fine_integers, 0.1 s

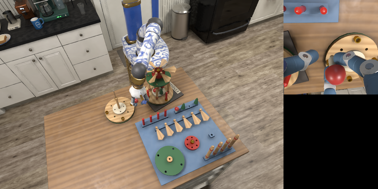R 566 -255 183, -4 -13 -99, -49 -86 14, 21, tips 0 -29 146, 14 5 148, -12 5 148. Base. Camera 1164 -388 1033, -59 17 -79, 37 92 -8
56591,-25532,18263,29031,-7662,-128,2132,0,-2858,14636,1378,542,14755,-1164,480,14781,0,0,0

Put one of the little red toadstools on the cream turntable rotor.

53042,-30380,17005,27827,-11013,-679,644,0,-2888,14636,602,386,14455,-512,411,14518,0,2,-1
